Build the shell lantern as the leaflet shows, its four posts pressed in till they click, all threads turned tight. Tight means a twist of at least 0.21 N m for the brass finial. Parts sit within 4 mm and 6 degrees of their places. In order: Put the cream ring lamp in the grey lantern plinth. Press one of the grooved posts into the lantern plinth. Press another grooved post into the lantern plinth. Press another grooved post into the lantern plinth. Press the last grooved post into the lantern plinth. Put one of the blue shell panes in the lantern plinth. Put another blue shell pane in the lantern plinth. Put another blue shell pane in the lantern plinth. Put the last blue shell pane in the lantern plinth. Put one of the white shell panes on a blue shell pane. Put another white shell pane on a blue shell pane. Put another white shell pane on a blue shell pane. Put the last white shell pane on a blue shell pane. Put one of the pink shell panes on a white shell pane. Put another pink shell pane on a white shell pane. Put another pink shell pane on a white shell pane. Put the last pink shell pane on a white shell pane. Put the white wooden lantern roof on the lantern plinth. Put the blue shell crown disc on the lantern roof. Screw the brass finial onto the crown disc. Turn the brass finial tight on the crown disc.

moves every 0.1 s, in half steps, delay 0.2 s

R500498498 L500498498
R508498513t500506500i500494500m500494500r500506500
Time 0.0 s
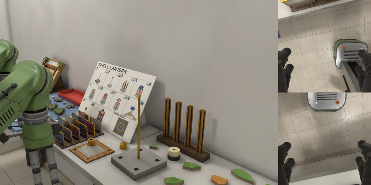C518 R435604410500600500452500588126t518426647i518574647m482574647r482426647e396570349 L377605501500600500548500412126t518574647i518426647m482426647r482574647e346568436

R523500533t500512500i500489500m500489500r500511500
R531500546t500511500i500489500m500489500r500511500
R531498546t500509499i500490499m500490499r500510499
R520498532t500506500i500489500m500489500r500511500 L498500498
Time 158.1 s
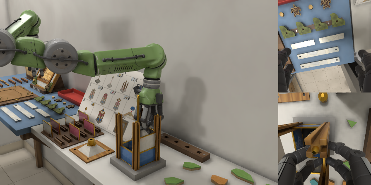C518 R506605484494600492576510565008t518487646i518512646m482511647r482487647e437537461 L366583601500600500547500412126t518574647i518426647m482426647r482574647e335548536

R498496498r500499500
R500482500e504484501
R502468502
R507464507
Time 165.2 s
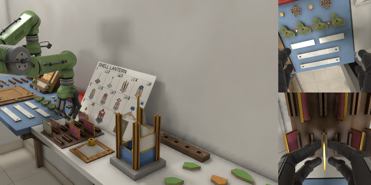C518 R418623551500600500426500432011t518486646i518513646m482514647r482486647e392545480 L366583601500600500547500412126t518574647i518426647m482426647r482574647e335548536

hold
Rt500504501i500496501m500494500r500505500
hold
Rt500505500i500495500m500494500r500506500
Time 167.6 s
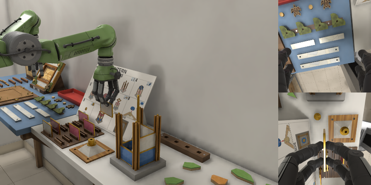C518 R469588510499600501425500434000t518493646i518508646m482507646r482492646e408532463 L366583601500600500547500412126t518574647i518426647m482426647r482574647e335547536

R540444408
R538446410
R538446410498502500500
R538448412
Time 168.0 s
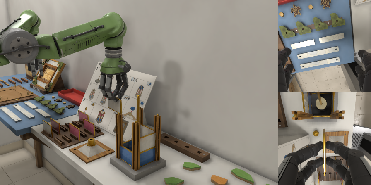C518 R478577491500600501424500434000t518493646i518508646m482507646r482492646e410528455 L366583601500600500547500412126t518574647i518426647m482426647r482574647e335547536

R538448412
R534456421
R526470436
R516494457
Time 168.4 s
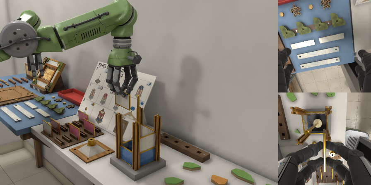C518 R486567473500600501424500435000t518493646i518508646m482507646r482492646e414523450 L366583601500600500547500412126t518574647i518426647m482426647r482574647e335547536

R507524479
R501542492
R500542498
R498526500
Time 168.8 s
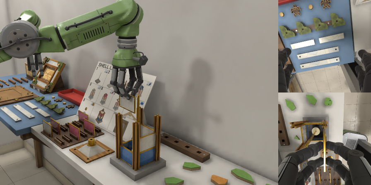C518 R488573469499600500424500435000t518493646i518508646m482507646r482492646e415525448 L366583601500600500547500412126t518574647i518426647m482426647r482574647e335547536

R498512498
hold
hold
hold
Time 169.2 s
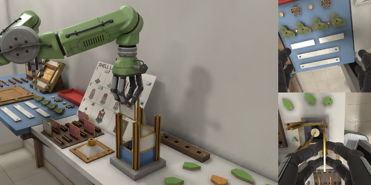C518 R488575469500600500424500435000t518493646i518508646m482507646r482492646e415527448 L366583601500600500547500412126t518574647i518426647m482426647r482574647e335547536

hold
hold
R496498501
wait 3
R498502498
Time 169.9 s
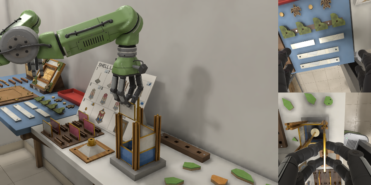C518 R487575469500600500424500435000t518493646i518508646m482507646r482492646e415527448 L366583601500600500547500412126t518574647i518426647m482426647r482574647e335547536

R497504496498498498500
R497508496e502516502 Le500498502
R498510498e504520501 Le500496500
R498512498
R500510498
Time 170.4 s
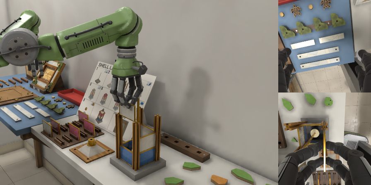C518 R487577469500600499425500434000t518493646i518508646m482507646r482492646e415530448 L366583601500600500547500412126t518574647i518426647m482426647r482574647e335547536

R498508498
hold
hold
hold
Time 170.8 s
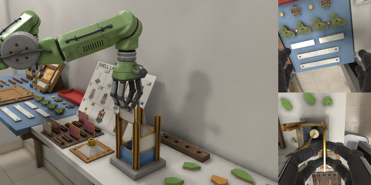C518 R487579469500600499424500434000t518493646i518508646m482507646r482492646e415531448 L366583601500600500547500412126t518574647i518426647m482426647r482574647e335547536

hold
R498528498502500498500
R498560498503500495500
R495584497507500493500
R495586497511500488500
R495578497509500491500
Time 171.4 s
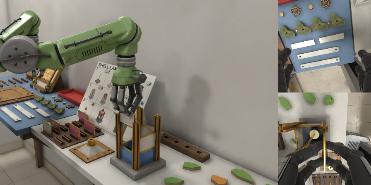C518 R487587469502600501425502434000t518492646i518508646m482507646r482492646e412538447 L366583601500600500547500412126t518574647i518426647m482426647r482574647e335547536

R498560498505500493500
R498542500
R498526500
R498512500
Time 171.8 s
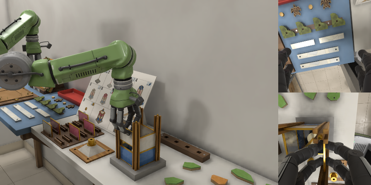C518 R487602469507600506425509435000t518492646i518508646m482507646r482492646e408547445 L366583601500600500547500412126t518574647i518426647m482426647r482574647e335547536

hold
R498500498
hold
Rt500507497i500490496m500491496r500509496
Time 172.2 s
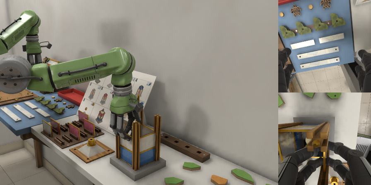C518 R487605469508600506425509435000t518492646i518508646m482507646r482492646e408547445 L366583601500600500547500412126t518574647i518426647m482426647r482574647e335547536

Rt500502499i500497499m500497499r500503499
Rt500499500i500501500m500501500r500499500
Rt500499500i500501500m500501500r500499500
Rt500498500i500502500m500502500r500499500
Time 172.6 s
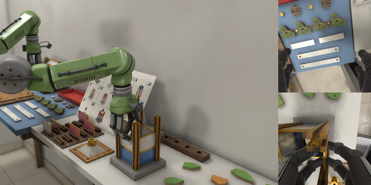C518 R487605469508600506425510435003t518491647i518509647m482509647r482490647e408547445 L366583601500600500547500412126t518574647i518426647m482426647r482574647e335547536

Rt500498500i500502500m500502500r500498500
Rt500496500i500504500m500504500r500496500
Rm500504500r500497500
hold
Rr500499500
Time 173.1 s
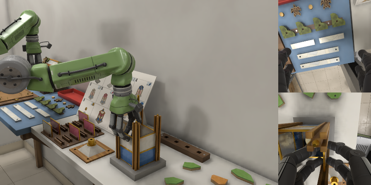C518 R487605469508600506425510435009t518487647i518512646m482512647r482488647e408547445 L366583601500600500547500412126t518574647i518426647m482426647r482574647e335547536

R498496498i500501500m500501500
R498480498
R495462497
R488454489
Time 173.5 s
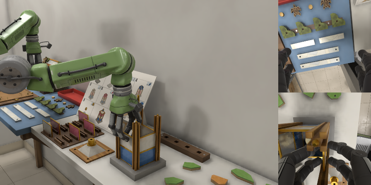C518 R487603469508600506425510435012t518486647i518514647m482514647r482486647e408547445 L366583601500600500547500412126t518574647i518426647m482426647r482574647e335547536

R482454484
R482454484
R486450488
R491440493
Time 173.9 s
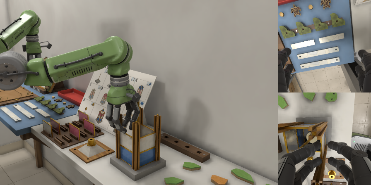C518 R484593466508599506425510435012t518486647i518514647m482514647r482486647e405544444 L366583601500600500547500412126t518574647i518426647m482426647r482574647e335547536

R492434501
R487444510
R476462517
R458490530498500502500
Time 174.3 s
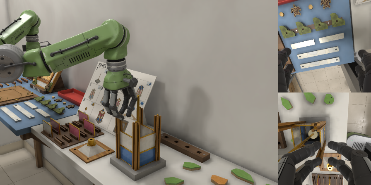C518 R482581467508600506425510435012t518486647i518514647m482514647r482486647e405538444 L366583601500600500547500412126t518574647i518426647m482426647r482574647e335547536

R441510542
R428526552498500502500
R421532559
R420538563499498504500
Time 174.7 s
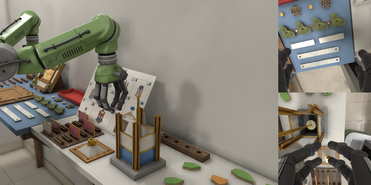C518 R469583477507600504425508435012t518486647i518514647m482514647r482486647e397540445 L366583601500600500547500412126t518574647i518426647m482426647r482574647e335547536

R420538563
R420538563501498504500
R420538561501500504500
R420536561501500504500
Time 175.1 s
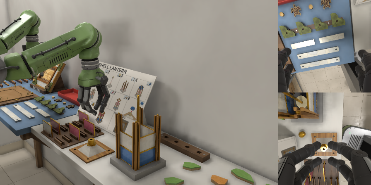C518 R452592491505600503425506434012t518486647i518514647m482514647r482486647e388545445 L366583601500600500547500412126t518574647i518426647m482426647r482574647e335547536

R420536561
R420536561498498502500
R420536561499498504500
R420536561
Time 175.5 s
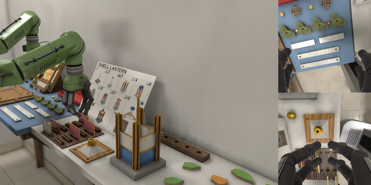C518 R435599504504600502426504433012t518486647i518514647m482514647r482486647e384550445 L366583601500600500547500412126t518574647i518426647m482426647r482574647e335547536

R420536561501500504500
R420536561
R420536561501500504500
R420536563
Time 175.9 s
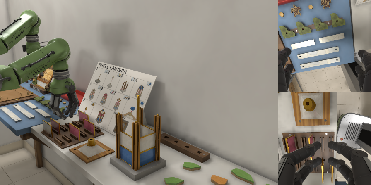C518 R418607517502600501426502433012t518486647i518514647m482514647r482486647e382554448 L366583601500600500547500412126t518574647i518426647m482426647r482574647e335547536

R422536561500498502500
R429532554500498502500
R439528545501500504500
R460526532
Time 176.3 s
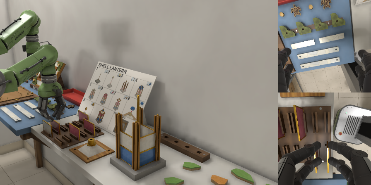C518 R403615530501600500426500432012t518486647i518514647m482514647r482486647e381558455 L366583602500600500547500412126t518574647i518426647m482426647r482574647e335547536

R478528517
R491532505
R496532501
R500520498
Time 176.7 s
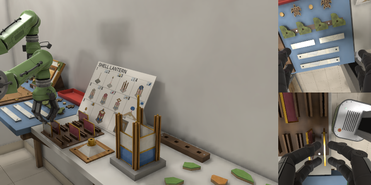C518 R398622533500600500426500433012t518486647i518514647m482514647r482486647e381560458 L366583602500600500547500412126t518574647i518426647m482426647r482574647e335547536

hold
hold
hold
hold
hold
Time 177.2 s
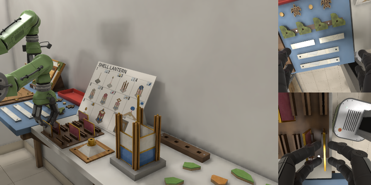C518 R398623533499600500426500433012t518486647i518514647m482514647r482486647e381561458 L366583602500600500547500412126t518574647i518426647m482426647r482574647e335547536

R501498496
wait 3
Rt500505500i500495500m500495500r500505500
hold
Rt500505500i500495500m500495500r500505500
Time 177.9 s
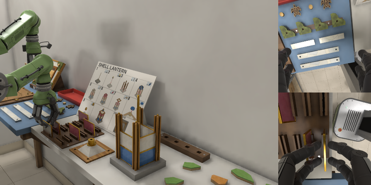C518 R398623533499600500426500433010t518487647i518513647m482513647r482487647e381561458 L366583601500600500547500412126t518574647i518426647m482426647r482574647e335547536

Rt500505500i500495500m500495500r500505500
Rt500505500i500495500m500495500r500505500
Rt500503498i500496498m500496498r500504498
R499500496t500506496i500491495m500491495r500508495
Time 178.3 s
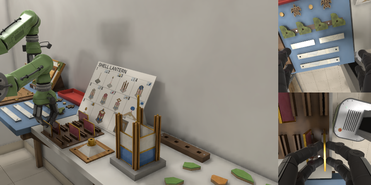C518 R398623533499600500426500433001t518492648i518509648m482509648r482491647e381561458 L366583601500600500547500412126t518574647i518426647m482426647r482574647e335547536

Rt500509495i500486493m500486493r500513493
R499488496
R500470498m500488494
R505454495500504500500
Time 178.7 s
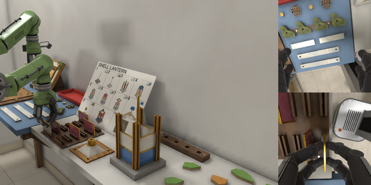C518 R398623533499600500426500433000t518493646i518508646m482508646r482492646e381560458 L366583602500600500547500412126t518574647i518426647m482426647r482574647e335547536

R516444488500514500500
R530434482500524500500
R541426476498532500500
R547422473498536500500
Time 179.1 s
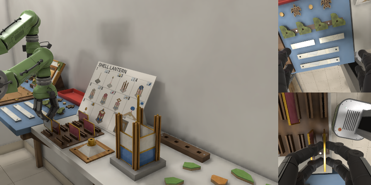C518 R401613532499600501422500438000t518493646i518508646m482508646r482492646e381557457 L366583602500600500547500412126t518574647i518426647m482426647r482574647e335547536

R551424471500538500500
R554430468500538500500
R560438466498538500500
R567448461498540500500
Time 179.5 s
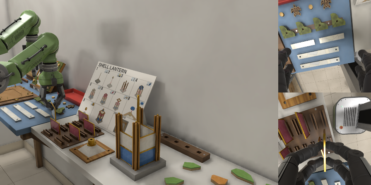C518 R411598527499600501408500460000t518493646i518508646m482508646r482492646e384551456 L366583602500600500547500412126t518574647i518426647m482426647r482574647e335547536

R573458460498540498500
R579468457498538498500
R583474454500538500500
R584478452500538500500
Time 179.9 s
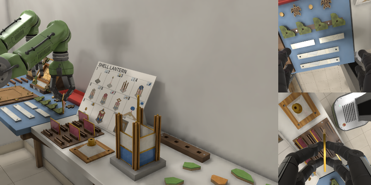C518 R428587518499600500400499491000t518493646i518508646m482508646r482492646e388546456 L366583601500600500547500412126t518574647i518426647m482426647r482574647e335547536

R584480452498538498500
R583480454498538498500
R582478452500538498500
R582478452500538498500
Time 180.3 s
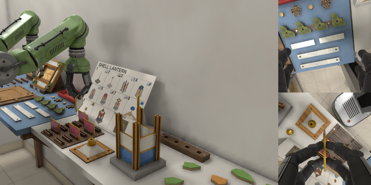C518 R446582508499600500402499519000t518493646i518508646m482508646r482492646e395544456 L366583601500600500547500412126t518574647i518426647m482426647r482574647e335547536

R583478454500538498500
R585478454500538498500
R584480452500538500500e551476501
R582480452500538500500
